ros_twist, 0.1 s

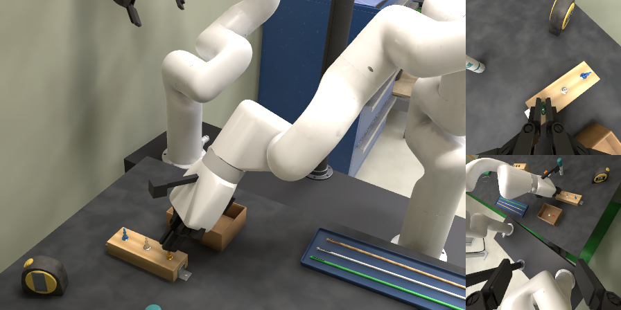R 226 -267 369, 25 59 -77, 54 -75 -39, 89. L 491 -26 76, 50 -30 -81, -50 -86 0, 6. Camera 1057 433 740, -71 -43 -55, -54 84 4

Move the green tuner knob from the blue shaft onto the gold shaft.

right_twist: {linear: {x: 0.000, y: 0.000, z: 0.000}, angular: {x: 0.00, y: 0.00, z: 0.00}}
right_gripper: {position: 0.089}
left_twist: {linear: {x: -0.001, y: 0.001, z: -0.024}, angular: {x: 0.00, y: 0.00, z: 0.00}}
left_gripper: {position: 0.000}
